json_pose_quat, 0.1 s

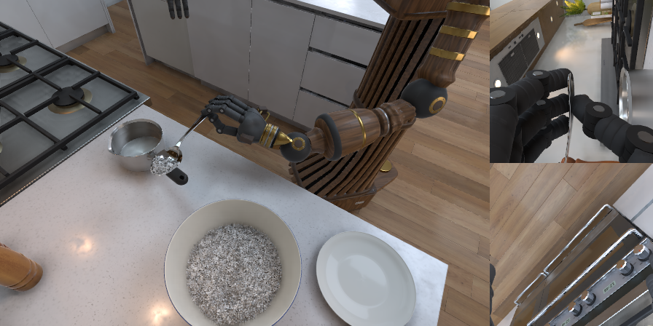R 699 -237 195, 0 0 -100, 0 100 0, 126, tips 0 -75 145, 23 74 147, 0 74 147, -23 74 147. L 654 255 133, 83 -53 18, 24 4 -97, 0, tips 0 8 144, 23 -8 147, 0 -6 146, -23 -5 146. Camera 684 787 598, -14 -60 -79, -98 20 2
{"right": {"position": [0.699, -0.237, 0.195], "rotation": [0.001, 0.000, -1.000, 0.000], "gripper": 0.126, "thumb": [0.000, -0.075, 0.145], "index": [0.023, 0.074, 0.147], "middle": [0.000, 0.074, 0.147], "ring": [-0.023, 0.074, 0.147]}, "left": {"position": [0.654, 0.255, 0.133], "rotation": [0.423, -0.259, 0.585, -0.641], "gripper": 0.000, "thumb": [0.000, 0.008, 0.144], "index": [0.023, -0.008, 0.147], "middle": [0.000, -0.006, 0.146], "ring": [-0.023, -0.005, 0.146]}}

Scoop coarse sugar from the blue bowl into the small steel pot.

{"right": {"position": [0.699, -0.236, 0.195]}, "left": {"position": [0.667, 0.215, 0.134], "rotation": [0.416, -0.249, 0.589, -0.646], "thumb": [0.000, -0.018, 0.129], "index": [0.023, 0.016, 0.133], "middle": [0.000, 0.011, 0.138], "ring": [-0.023, 0.011, 0.138]}}
